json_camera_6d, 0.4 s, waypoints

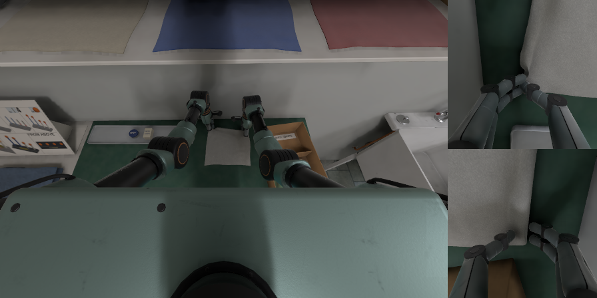R 120 -103 870, 0 41 91, -1 -91 41, 22, tips 0 -20 145, 12 19 147, -12 19 146. L -77 -128 873, 12 40 91, 0 92 -40, 0, tips 0 4 145, 12 -2 146, -12 -6 147. Base. Head 0 66. Camera 770, 0 -41 -91
{"right": {"position": [0.120, -0.103, 0.870], "rotation": [-1.000, 0.004, -0.005, -0.006, -0.912, 0.409], "gripper": 0.022, "thumb": [0.000, -0.020, 0.145], "index": [0.012, 0.019, 0.147], "middle": [-0.012, 0.019, 0.146]}, "left": {"position": [-0.077, -0.128, 0.873], "rotation": [0.993, -0.050, -0.107, 0.003, 0.916, -0.402], "gripper": 0.000, "thumb": [0.000, 0.004, 0.145], "index": [0.012, -0.002, 0.146], "middle": [-0.012, -0.006, 0.147]}, "base": [0.000, 0.000, 0.000], "head": [0.000, 1.149]}

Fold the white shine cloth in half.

{"right": {"position": [0.120, -0.101, 0.871], "rotation": [-1.000, 0.003, -0.010, -0.006, -0.913, 0.408], "gripper": 0.013, "thumb": [0.000, -0.020, 0.146], "index": [0.012, 0.010, 0.147], "middle": [-0.012, 0.012, 0.147]}, "left": {"position": [-0.076, -0.128, 0.872], "rotation": [0.992, -0.055, -0.117, 0.003, 0.915, -0.403], "gripper": 0.000, "thumb": [0.000, -0.020, 0.129], "index": [0.012, 0.019, 0.135], "middle": [-0.012, 0.015, 0.137]}, "base": [0.000, 0.000, 0.000], "head": [0.000, 1.146]}
